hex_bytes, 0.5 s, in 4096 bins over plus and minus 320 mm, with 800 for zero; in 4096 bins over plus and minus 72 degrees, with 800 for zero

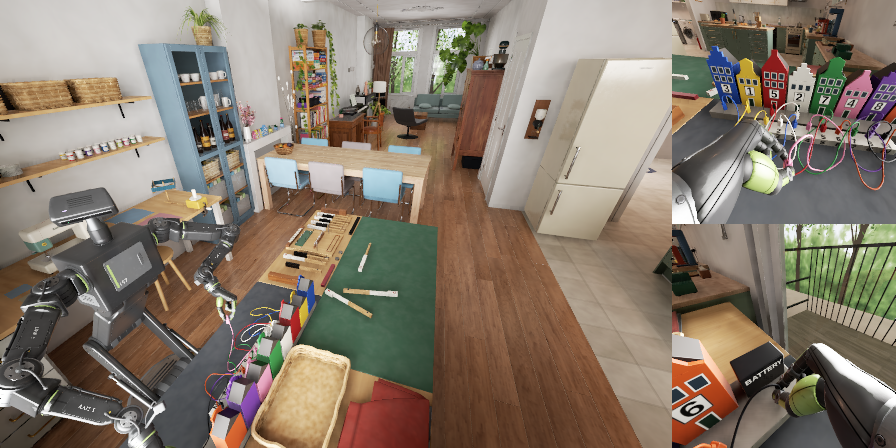R -439 1007 340, 61 78 17, 28 -1 -96, 0, tips 17 37 124, 18 50 125, 6 45 64, -10 42 57, -22 42 52. L -487 961 845, 7 78 -62, -99 -1 -11, 1, tips 15 -37 123, 16 -60 126, 7 -45 62, -10 -43 56, -22 -42 50. Base. Camera 1077, -1 51 86, 100 2 0

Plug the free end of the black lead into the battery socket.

7BC7F083C800800800FFE80580B7FF8077F97F88008008007FA8057FD8008008007FC7FD7FE800800800FFF800800800800800800800800800800800800800800800800800800
